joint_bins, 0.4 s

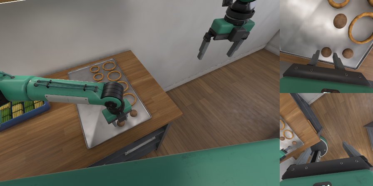R joints -21 131 24 115 124 -72 36, 489 -352 296, 0 0 -100, 0 -100 0, 110. L joints 79 27 -100 124 73 -84 125, 393 45 33, 0 0 -100, 44 -90 0, 46. Torso joints 664. Base. Camera 129 -12 587, 60 -8 -80, -14 -99 0

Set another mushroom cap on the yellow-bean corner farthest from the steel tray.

128 128 128 128 128 128 128 255 124 128 125 126 122 131 127 97 128 128 128 128
